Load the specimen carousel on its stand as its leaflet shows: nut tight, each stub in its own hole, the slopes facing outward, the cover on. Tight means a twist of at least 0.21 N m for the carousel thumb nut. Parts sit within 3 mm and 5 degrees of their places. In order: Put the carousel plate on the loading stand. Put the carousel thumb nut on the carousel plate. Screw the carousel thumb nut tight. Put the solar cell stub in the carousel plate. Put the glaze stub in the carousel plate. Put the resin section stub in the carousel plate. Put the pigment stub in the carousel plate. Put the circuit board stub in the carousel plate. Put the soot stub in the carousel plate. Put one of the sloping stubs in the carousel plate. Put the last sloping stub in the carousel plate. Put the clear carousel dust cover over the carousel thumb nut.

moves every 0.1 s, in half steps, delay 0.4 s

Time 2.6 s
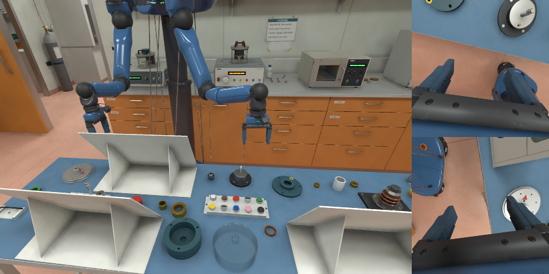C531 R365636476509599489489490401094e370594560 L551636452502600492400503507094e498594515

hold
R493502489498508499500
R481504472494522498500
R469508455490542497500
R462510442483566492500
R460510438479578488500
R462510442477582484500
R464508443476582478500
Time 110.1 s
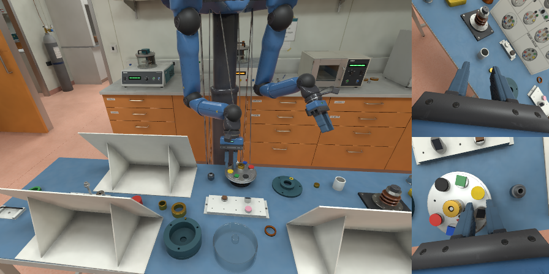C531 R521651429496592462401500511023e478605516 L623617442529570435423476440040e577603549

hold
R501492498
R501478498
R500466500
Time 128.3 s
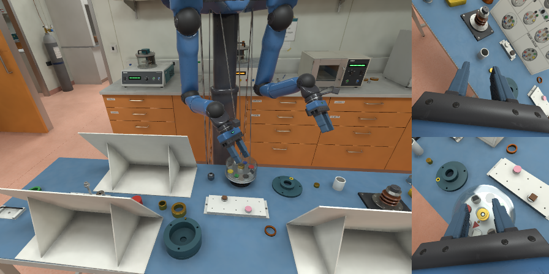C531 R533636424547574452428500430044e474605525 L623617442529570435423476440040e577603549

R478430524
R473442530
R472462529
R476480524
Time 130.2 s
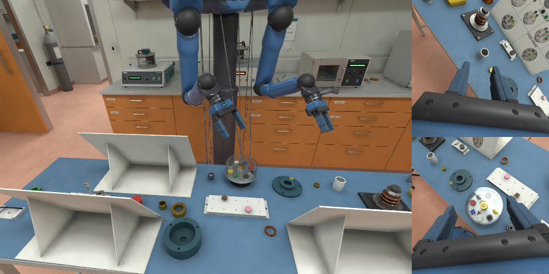C531 R525610432547574451428500430094e474604527 L623617442529570435423476440040e577603549

done
